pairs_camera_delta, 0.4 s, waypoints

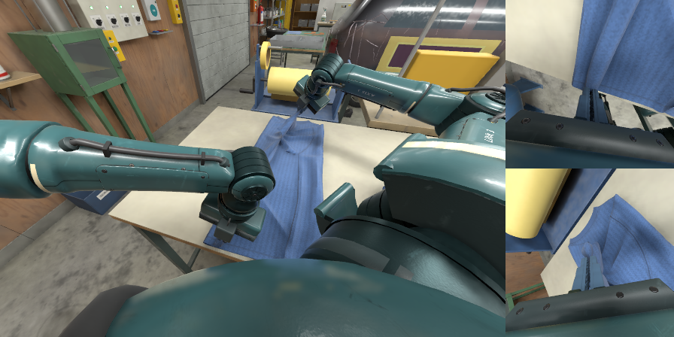R 186 -227 639, -2 10 99, 64 77 -7, 4. L -64 150 378, -29 68 67, 91 41 -2, 4. Base. Head -38 45. Camera 1248, 0 -71 -71

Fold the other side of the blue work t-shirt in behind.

R: position x=+26 y=+38 z=+24 rotation rx=+1.9 ry=+0.1 rz=+5.0 grip=+1 | L: position x=+9 y=+11 z=+9 rotation rx=+0.3 ry=-1.4 rz=+1.3 grip=+1 | base forward=+0 left=+0 turn_left=+0.0
